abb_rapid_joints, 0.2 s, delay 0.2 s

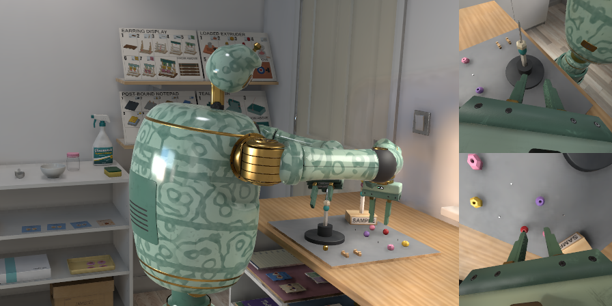R joints 95 19 -92 66 122 -103 46, 592 -126 53, -1 2 -100, -54 84 2, 34. L joints 92 17 -94 73 -71 95 -129, 437 -26 96, -58 -50 -64, -57 81 -12, 34. Torso joints 311. Base. Camera -724 -1394 590, 51 84 -19, 86 -51 3
T_ROB_R: MoveAbsJ [94.9,19.4,-91.8,65.8,121.8,-103.4,45.8], vmax, fine, tool0;
T_ROB_R: g_MoveTo 34.2;
T_ROB_L: MoveAbsJ [92.4,16.5,-94.3,72.9,-71.3,95.2,-128.5], vmax, fine, tool0;
T_ROB_L: g_MoveTo 33.7;
Set_torso [310.9];
Set_base [0.0,0.0,0.0];

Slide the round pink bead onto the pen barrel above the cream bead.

T_ROB_R: MoveAbsJ [94.9,14.2,-91.9,62.6,121.7,-103.3,47.8], vmax, fine, tool0;
T_ROB_L: MoveAbsJ [84.2,23.0,-90.2,73.3,-63.4,93.5,-124.8], vmax, fine, tool0;
Set_base [0.2,-0.3,0.0];
